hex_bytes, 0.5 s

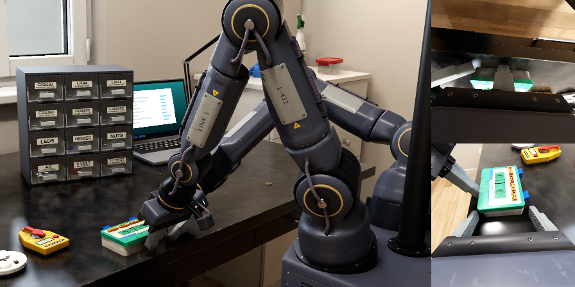R -113 500 1176, -57 50 -65, -75 0 66, 99. L -115 497 1089, -35 88 31, -66 0 -75, 0. Camera 516, 1 25 97, 100 -4 0

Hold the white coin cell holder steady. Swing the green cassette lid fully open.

7FB8088068057FB8054A77FC7FB815800800800FF2
